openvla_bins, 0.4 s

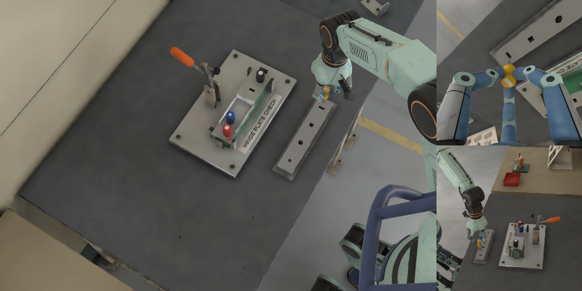R 274 -141 1373, 4 41 91, -99 -12 10, 16, tips 0 -16 146, 13 8 145, -14 8 145. Base. Camera 1314, -4 -42 -91

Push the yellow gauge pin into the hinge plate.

80 107 101 128 128 128 2 128 128 128 128 128 128 128 128 128 128 128 128
